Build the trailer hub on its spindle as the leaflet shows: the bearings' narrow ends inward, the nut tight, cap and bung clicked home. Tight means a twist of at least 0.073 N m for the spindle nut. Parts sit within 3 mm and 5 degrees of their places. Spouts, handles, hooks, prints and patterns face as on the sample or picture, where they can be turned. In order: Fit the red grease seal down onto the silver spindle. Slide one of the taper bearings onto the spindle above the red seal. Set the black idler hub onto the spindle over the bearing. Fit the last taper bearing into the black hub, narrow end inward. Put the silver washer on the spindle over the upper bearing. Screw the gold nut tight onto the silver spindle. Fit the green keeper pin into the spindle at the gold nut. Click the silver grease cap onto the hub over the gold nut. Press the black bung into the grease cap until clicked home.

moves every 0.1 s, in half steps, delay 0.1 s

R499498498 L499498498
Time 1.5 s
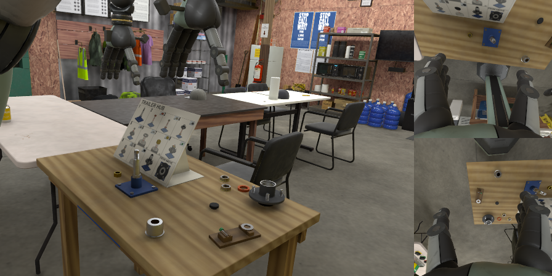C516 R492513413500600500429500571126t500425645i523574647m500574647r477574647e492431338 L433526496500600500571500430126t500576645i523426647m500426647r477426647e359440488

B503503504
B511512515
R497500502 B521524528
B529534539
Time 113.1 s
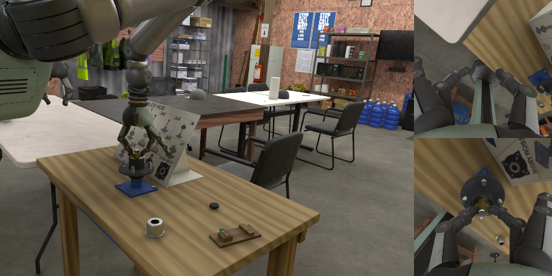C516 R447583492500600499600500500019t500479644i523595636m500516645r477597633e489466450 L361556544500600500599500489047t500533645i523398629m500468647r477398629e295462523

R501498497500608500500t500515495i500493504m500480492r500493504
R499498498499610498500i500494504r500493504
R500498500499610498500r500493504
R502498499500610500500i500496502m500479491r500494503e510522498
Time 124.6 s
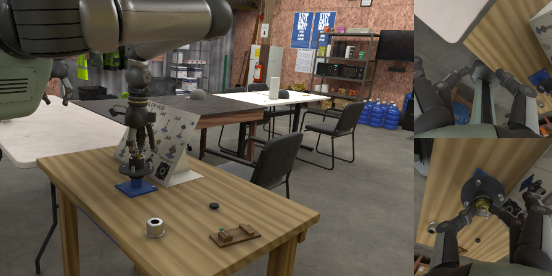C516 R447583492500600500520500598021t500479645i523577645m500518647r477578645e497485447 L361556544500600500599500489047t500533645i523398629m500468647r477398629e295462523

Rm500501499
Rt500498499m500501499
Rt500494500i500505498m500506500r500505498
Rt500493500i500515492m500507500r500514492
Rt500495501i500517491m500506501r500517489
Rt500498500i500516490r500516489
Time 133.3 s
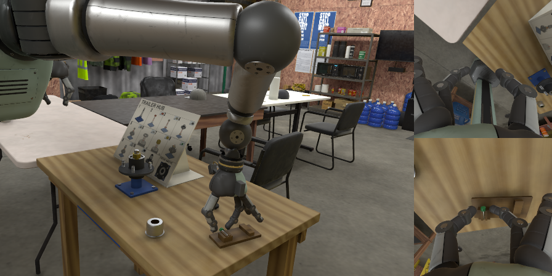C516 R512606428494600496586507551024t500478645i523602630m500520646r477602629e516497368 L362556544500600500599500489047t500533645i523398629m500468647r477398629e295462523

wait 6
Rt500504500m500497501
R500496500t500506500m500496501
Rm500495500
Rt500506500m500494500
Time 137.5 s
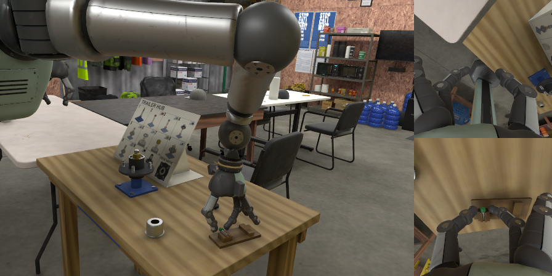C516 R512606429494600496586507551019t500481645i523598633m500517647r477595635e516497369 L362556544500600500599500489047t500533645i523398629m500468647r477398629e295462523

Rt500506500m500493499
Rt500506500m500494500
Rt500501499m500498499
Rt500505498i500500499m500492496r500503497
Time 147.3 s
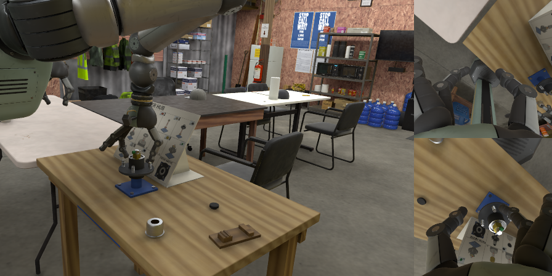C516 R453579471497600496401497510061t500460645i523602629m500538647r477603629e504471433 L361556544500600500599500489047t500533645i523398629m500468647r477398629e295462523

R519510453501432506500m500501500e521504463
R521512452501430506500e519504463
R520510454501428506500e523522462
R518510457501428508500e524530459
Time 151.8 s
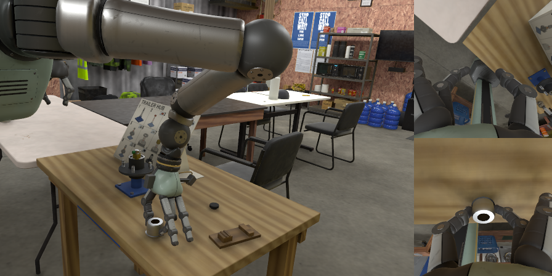C516 R472609428486598486571500430035t500473644i523597634m500526646r477597634e519501388 L362556544500600500599500489047t500533645i523398629m500468647r477398629e295462523

Rt500530487i500493505r500493505
Ri500493505r500493504
hold
R499496498i500496503r500495503
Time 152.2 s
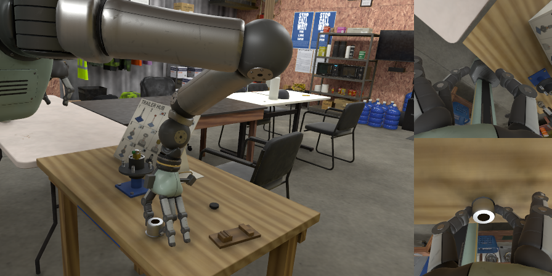C516 R472609428486598486571500430035t500473644i523590639m500526646r477588640e519501388 L362556544500600500599500489047t500533645i523398629m500468647r477398629e295462523

R498484501r500493504
R495466509i500499500r500493504
R488446527
R479432548
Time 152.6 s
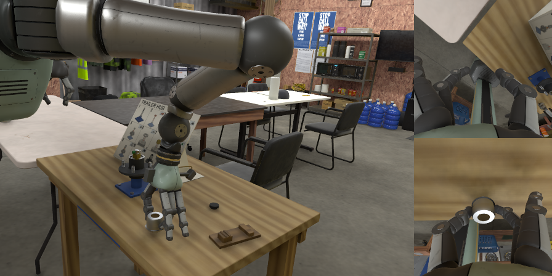C516 R471604430486598486571500430035t500473644i523586642m500526646r477582644e519499388 L362556544500600500599500489047t500533645i523398629m500468647r477398629e295462523

R475430563
R471430569
R469432570e487452580
R471432569e481436578
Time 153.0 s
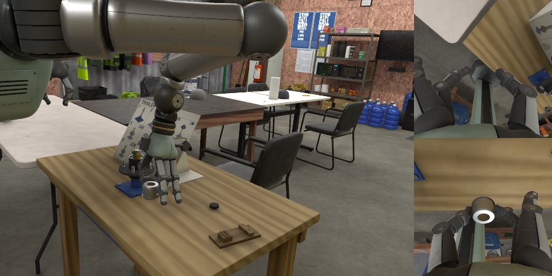C516 R466589444486598486571500430035t500473644i523583644m500526646r477580644e518493400 L362556544500600500599500489047t500533645i523398629m500468647r477398629e295462523

R470432572e474438577
R470436572e473440568
R470442576500500500500e464440572
R468450582e462454573
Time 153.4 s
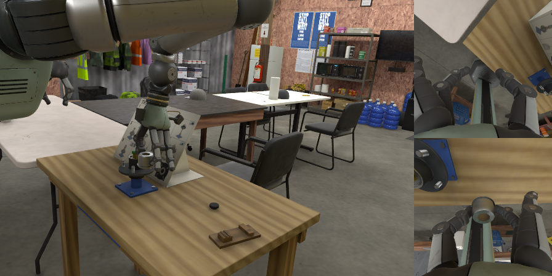C516 R459574460486598486571500430035t500473644i523583644m500526646r477580644e514479416 L361556544500600500599500489047t500533645i523398629m500468647r477398629e295462523

R466464587e459474577
R465480589
R464496588500498500500
R465508585
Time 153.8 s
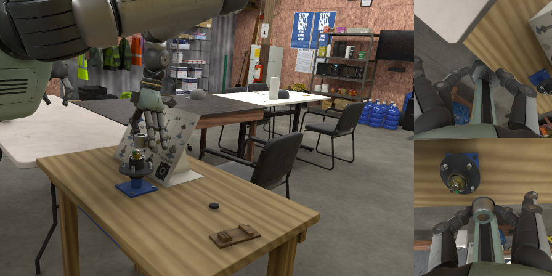C516 R452568480486598485571499430035t500473644i523583644m500526646r477580644e504472433 L361556544500600500599500489047t500533645i523398629m500468647r477398629e295462523

R475512563500500500500
R484510539
R494506516
hold
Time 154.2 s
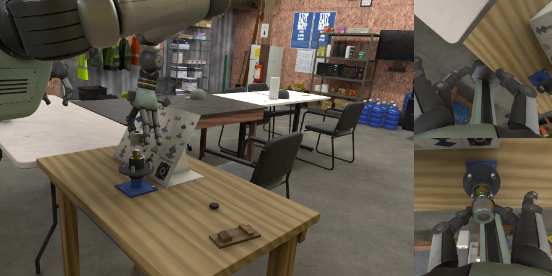C516 R447570493487598484572499430035t500473644i523583644m500526646r477580644e495473446 L361556544500600500599500489047t500533645i523398629m500468647r477398629e294462523

hold
hold
hold
hold
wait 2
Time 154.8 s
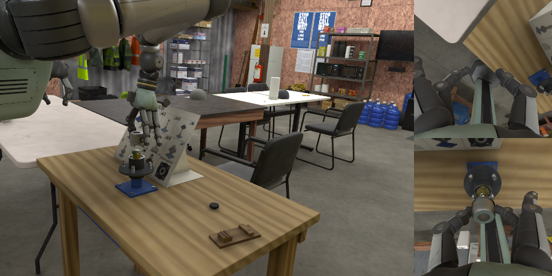C516 R447570493487598485572499430035t500473644i523583644m500526646r477580644e495474446 L361556544500600500599500489047t500533645i523398629m500468647r477398629e294462523

hold
R500514496
R499530494
R500540496
R501544497
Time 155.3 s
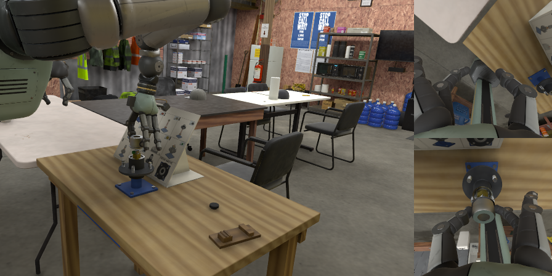C516 R447575492487598485572499430035t500473644i523583644m500526646r477580644e495476447 L361556544500600500599500489047t500533645i523398629m500468647r477398629e294462523

R500538496
R500528496
R501520497
R501520497
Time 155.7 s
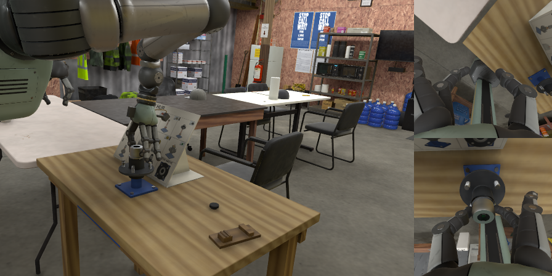C516 R447582493486598485572499430035t500473644i523583644m500526646r477580644e495481448 L361556544500600500599500489047t500533645i523398629m500468647r477398629e294462523

R500522496
R502528495
hold
Ri500506496m500455478r500498500
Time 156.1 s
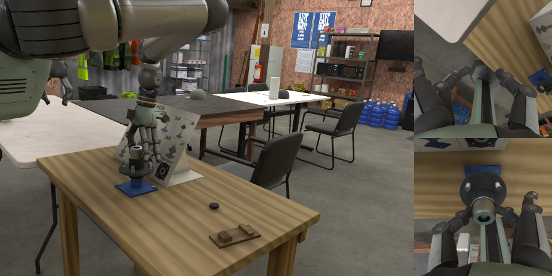C516 R447583493486598485572500430035t500474643i523583644m500527645r477580644e495482449 L361556543500600500599500489047t500533645i523398629m500468647r477398629e295462523

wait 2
R504516494
R504506494
R503500492
R501494493502500499500
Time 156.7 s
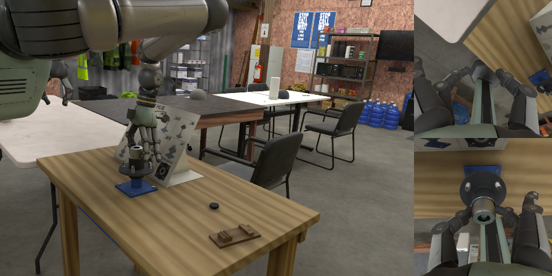C516 R447583493486598485572499430035t500474643i523583643m500526645r477578644e495482449 L361556544500600500599500489047t500533645i523398629m500468647r477398629e295462523

R502492495
R502494495
hold
hold
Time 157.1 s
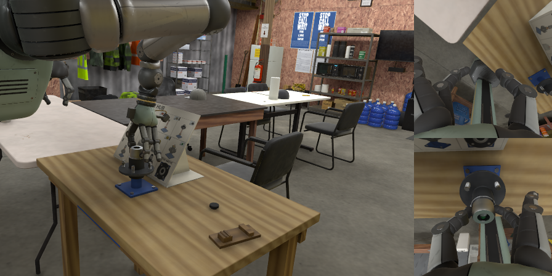C516 R447583492487598486572499430035t500473644i523583643m500526646r477578644e496481448 L361556544500600500599500489047t500533645i523398629m500468647r477398629e294462523

Rt500524492i500504497m500464485r500499501
R502494495t500508498i500502499m500487497r500500501
Rt500499500i500501500m500500501r500500499
R501494497m500501500r500500499
Rt500500499e496490502
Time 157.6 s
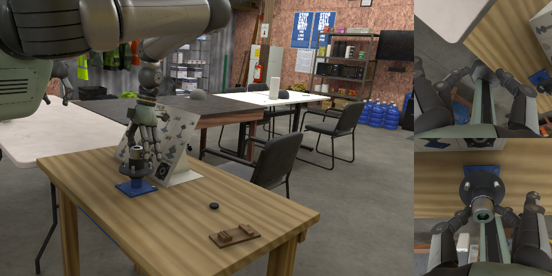C516 R447582492487598486572499430039t500471645i523584643m500527647r477578645e496481448 L361556544500600500599500489047t500533645i523398629m500468647r477398629e294462523

Rm500501499r500501500
Rt500499500i500503498m500503500r500505498
Rt500495500i500508495m500506500r500509496
Rt500494500i500513491r500513493
